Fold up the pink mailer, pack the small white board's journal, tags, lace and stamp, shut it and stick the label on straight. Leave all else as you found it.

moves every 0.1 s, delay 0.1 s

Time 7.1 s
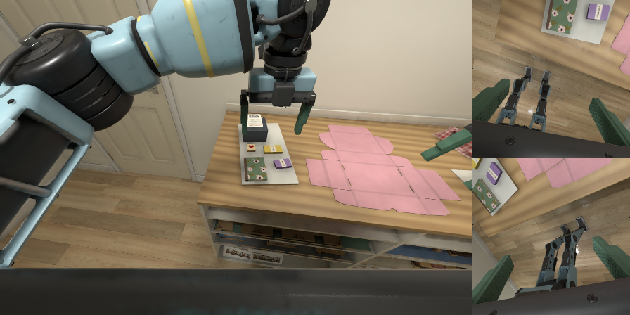C546 R606568310458590507585542467110e642538232 L516558332500600500600500500110e445521309 E500546

R474501506499496505500e499517519
R473496507500495503500e498513521
R471494506499494502500e497510523
R471493505499494502500e495506526
R471492505500493501500e494502526
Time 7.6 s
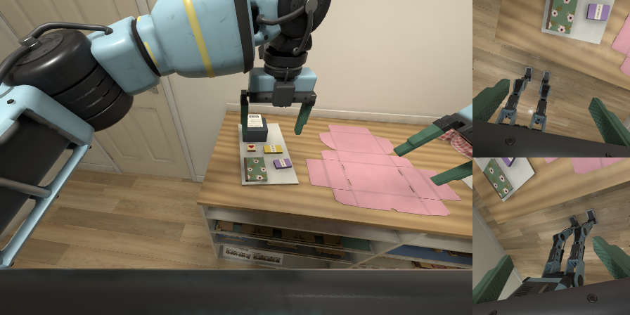C546 R592567312451587502584548474110e641546243 L516558331500600500600500500110e445521309 E500546

R472492505500493499500e494499525
R473490504500494498500e493496525
R474489502500494497500e492493525
R475488501500493496500e492490523
R476488500500494495500e491487523
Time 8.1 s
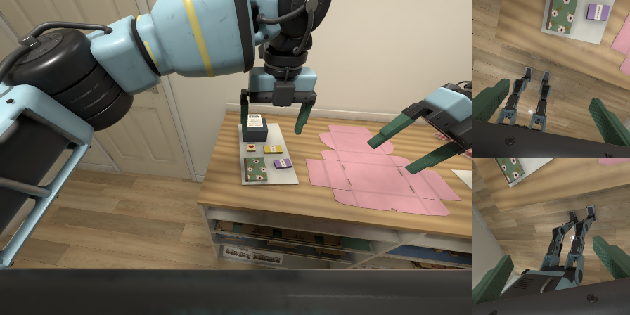C546 R577562314453588495587546484110e638545256 L516558331500600500600500500110e445521309 E500546

R478488500501495494500e490485521
R481489499501495493500e490484519
R483488498501495492500e490481517
R485490497501496492500e490481515
R487489498502497492500e490481513
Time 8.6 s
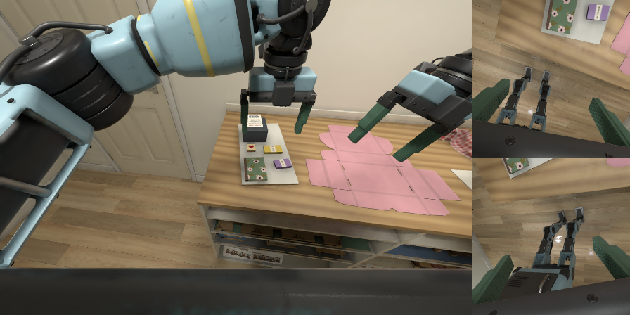C546 R565556314465593492594534494110e633537268 L516558332500600500600500500110e445521309 E500546

R488489498502497492500e490479511
R490491497502498492500e491480508
R492491497502499492500e491479506
R493491497502499492500e491479505
R495493497502499493500e492483504
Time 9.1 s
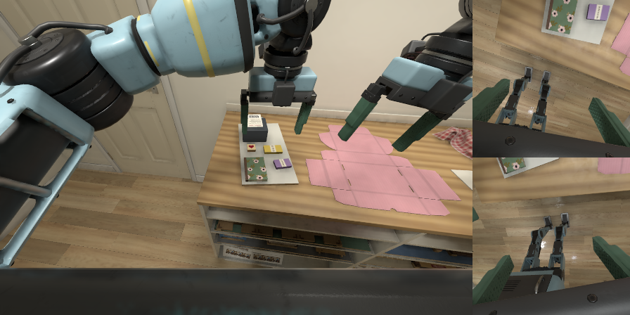C546 R559550313481598494598519499110e627525273 L516558331500600500600500500110e445521309 E500546

R496492498502500493500e494485502
R497493498502500494500e492484502
R497494498502500494500e494485500
R498495498502500495500e494487500
R499496498501500496500e495491501
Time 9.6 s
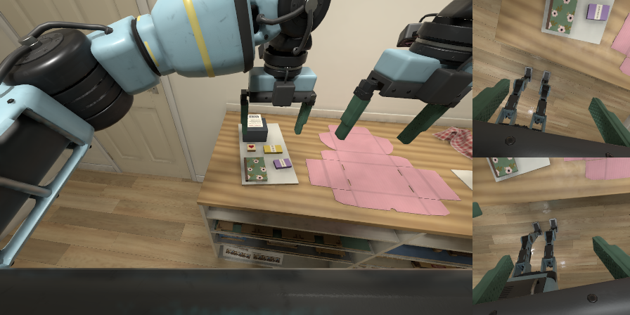C546 R557547312492600497600508500110e623516275 L516558331500600500600500500110e445521309 E500546

R499496499501500497500e497493500
R499497499501501497500e496492500
R500497499
R500499500500500499500
hold
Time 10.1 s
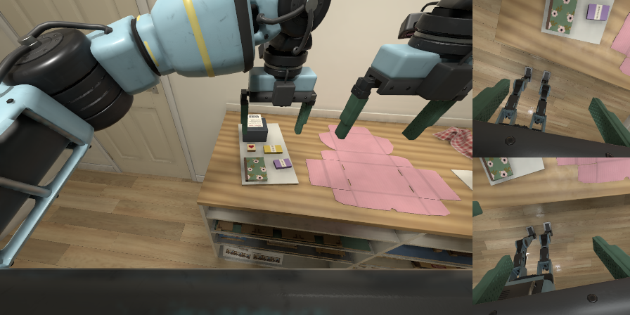C546 R557545311499600500600501499110e621512274 L516558331500600500600500500110e445521309 E500546

R500500500
hold
hold
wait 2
L502500499499500499500
L504500497498499497500
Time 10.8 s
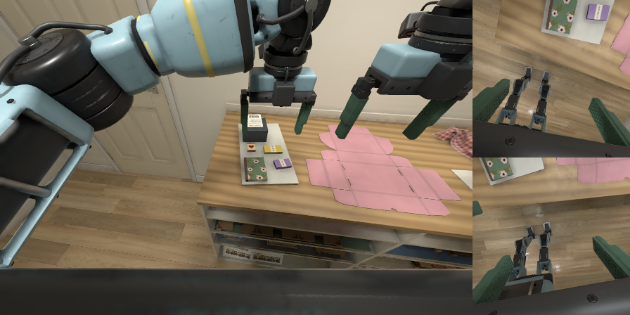C546 R557544311500600500600500499110e621512275 L516558331500600500600500500110e445521309 E500546

L506501496497499495500e497501501
L507501494495499494500e494500500
L509500493494498492500e494500501
L511499491493497490500e493501501
L513499490492497489500e492501501
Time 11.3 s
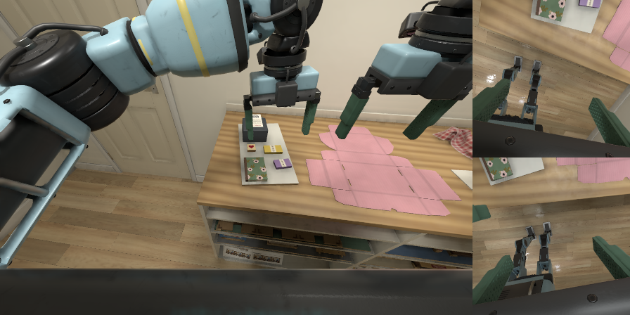C546 R557544310500600500600500499110e621512275 L520558328512599492599488503110e443521309 E500546

L515496488491496488500e490500500
L516495487489495487500e490502501
L517491487488494485500e488502501
L518488487486492484500e487502501
L518484487484491483500e486502501
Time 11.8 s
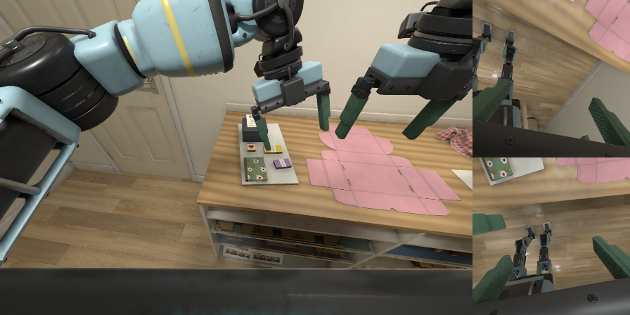C546 R557544311500600500600500499110e621512275 L528555322537590475593466517110e438522310 E500546

L518480489483489482500e485502501
L518476492481487482500e484503501
L517471496479486482500e484502500
L515468501478485481500e483503500
L512464506477483481500e482503500
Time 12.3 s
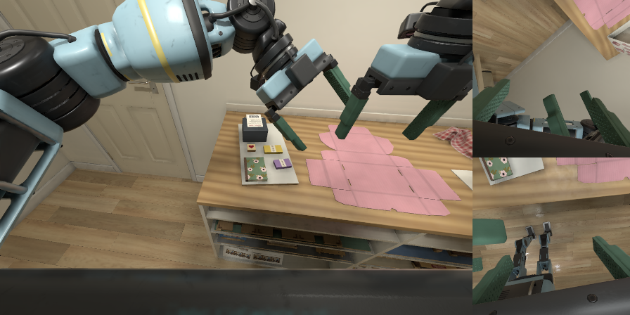C546 R557544311500600500600500499110e621512275 L538542317571560462570451552110e430523310 E500546

L509464512474481482500e482505500
L506462519473480483500e482504499
L502462526472478484500e482503498
L497465532471477485500e481504498
L492469538470477485500e482504497
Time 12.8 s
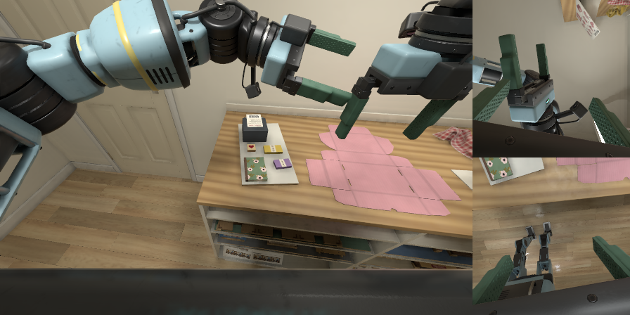C546 R557544311500600500600500499110e621512275 L541522327596516476528472592110e421524310 E500546

L488474542469477486500e483504497
L483479545468476487500e483503497
L477488548468476488500e482504497
L472495548468476489500
L468503547467475490500
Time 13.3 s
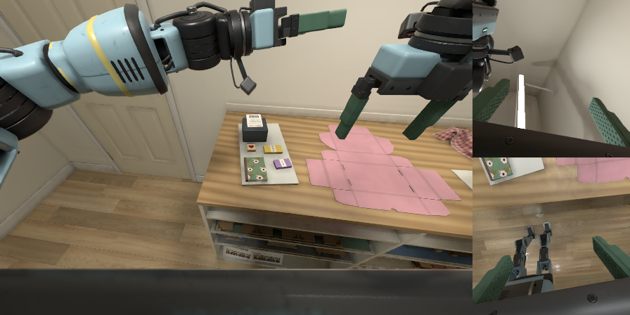C546 R557544310500600500600500499110e621512275 L532510351597490520484529594110e411526308 E500546

L463512546466475490500
L458519542466475491500e482504494
L454525537466476492500e482503493
L450530530465476493500e481501492
L448535522465476494500e481500491
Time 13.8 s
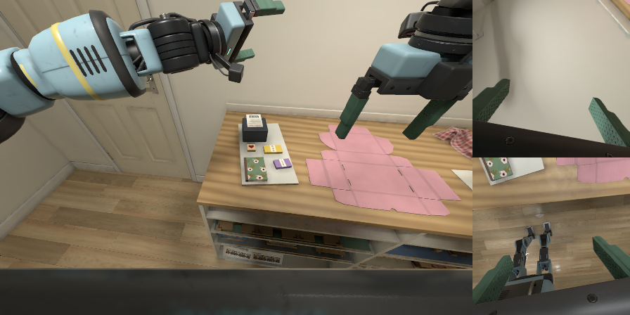C546 R557544311500600500600500499110e621512275 L513518372579501562461578549110e401527305 E500546

L448539513466477496500e482499491
L449539504468478497500
L451542495468478498500
L452540487469479499500
L454540479470481500500
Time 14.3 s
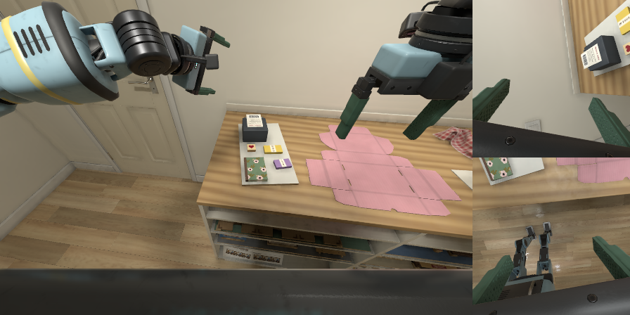C546 R557544310500600500600500499110e621512274 L482541376546546576465588469110e391527299 E500546

L458538473471483501500
L460534469472484502500
L463529465474485503500
L466525462475487504500e489503492
L469521462477488505500
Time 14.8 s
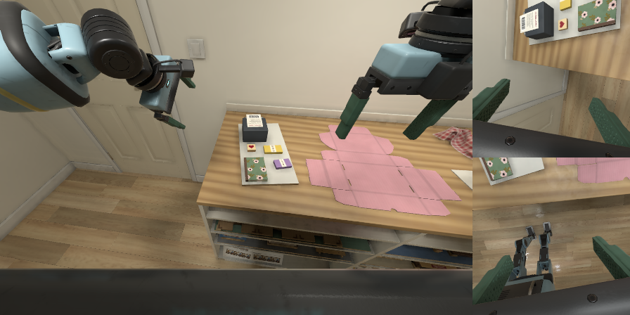C546 R557544310500600500600500499110e621512274 L460560360523581553480558421110e382527293 E500546

L472517462479490505500
L475513463480491505500
L477510466482492505500
L480507468484494505500
L482505471486495504500
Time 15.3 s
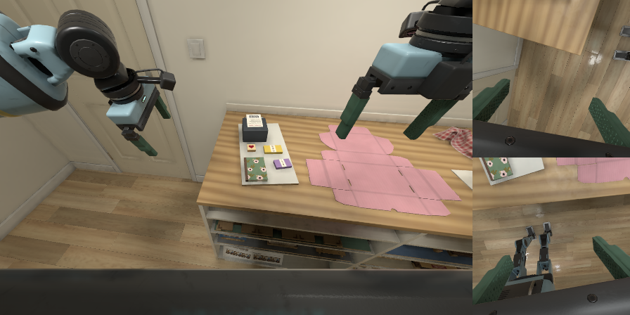C546 R557544310500600500600500499110e621512274 L445568339509597522493523403110e376528289 E500546

L485503475488496504500
L487502479490497504500
L490501483492498503500
L493500487494498502500
L495500491496499502500
